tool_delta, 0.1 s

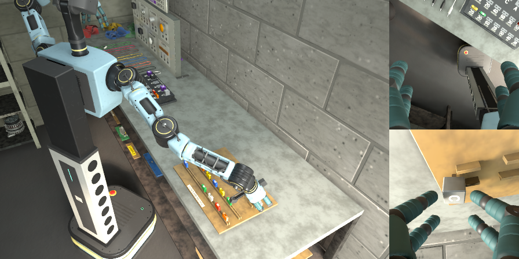R 265 922 729, 48 84 24, -33 -9 94, 39, tips 18 -28 131, 19 28 131, -19 27 131, -19 -27 131. L -516 566 1596, 0 100 0, 86 0 -50, 112, tips 19 66 131, 19 -66 131, -19 -66 131, -19 66 131. Base. Camera 1828, 1 63 78, 100 -1 0

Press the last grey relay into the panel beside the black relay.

R501500501500500500499t500500500i500500500m500500500r500500500 L500500500
